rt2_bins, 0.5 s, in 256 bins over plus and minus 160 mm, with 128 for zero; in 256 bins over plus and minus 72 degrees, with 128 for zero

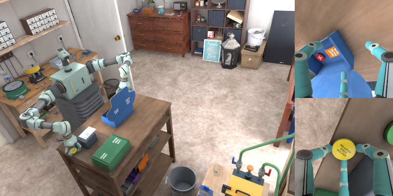R 474 -458 862, 0 0 -100, 0 100 0, 49, tips 0 -40 146, 34 20 146, -16 9 146. L 505 126 952, 0 -24 -97, 4 97 -24, 114, tips 0 65 147, 56 -32 146, -56 -32 147. Base. Camera 1627 -947 2053, -51 62 -60, 83 55 -13

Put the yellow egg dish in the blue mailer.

0 128 127 150 128 128 128 198 128 132 127 122 125 127 133 125 126 128 128 128 128 128 128 51 128 128 128 128 128 128 128 128 128 128 128 128
